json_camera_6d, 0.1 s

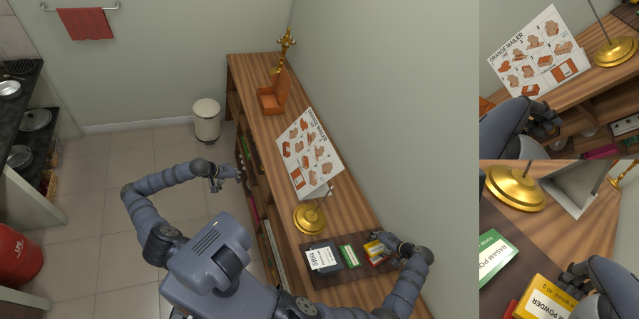R 621 402 1168, -7 59 80, -36 -77 53, 53, tips 15 12 124, 21 80 126, 4 80 125, -13 80 121, -27 76 109. L -47 110 1142, 2 56 83, -90 36 -22, 69, tips 15 -5 124, 21 -89 126, 4 -90 125, -13 -90 122, -27 -91 108. Base. Camera 1186, 7 -59 -80
{"right": {"position": [0.621, 0.402, 1.168], "rotation": [-0.929, 0.256, -0.266, -0.363, -0.765, 0.532], "gripper": 0.053, "thumb": [0.015, 0.012, 0.124], "index": [0.021, 0.080, 0.126], "middle": [0.004, 0.080, 0.125], "ring": [-0.013, 0.080, 0.121], "little": [-0.027, 0.076, 0.109]}, "left": {"position": [-0.047, 0.110, 1.142], "rotation": [0.426, 0.745, -0.514, -0.904, 0.364, -0.222], "gripper": 0.069, "thumb": [0.015, -0.005, 0.124], "index": [0.021, -0.089, 0.126], "middle": [0.004, -0.090, 0.125], "ring": [-0.013, -0.090, 0.122], "little": [-0.027, -0.091, 0.108]}, "base": [0.000, 0.000, 0.000]}

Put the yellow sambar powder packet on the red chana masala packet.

{"right": {"position": [0.628, 0.425, 1.156], "rotation": [-0.894, 0.322, -0.312, -0.442, -0.740, 0.506], "gripper": 0.038, "thumb": [0.015, 0.024, 0.123], "index": [0.021, 0.073, 0.125], "middle": [0.004, 0.075, 0.124], "ring": [-0.013, 0.078, 0.121], "little": [-0.027, 0.076, 0.109]}, "left": {"position": [-0.047, 0.110, 1.142], "rotation": [0.425, 0.745, -0.515, -0.905, 0.362, -0.223], "gripper": 0.070, "thumb": [0.015, -0.004, 0.124], "index": [0.021, -0.089, 0.126], "middle": [0.004, -0.089, 0.125], "ring": [-0.013, -0.089, 0.122], "little": [-0.027, -0.091, 0.109]}, "base": [0.000, 0.000, 0.000]}
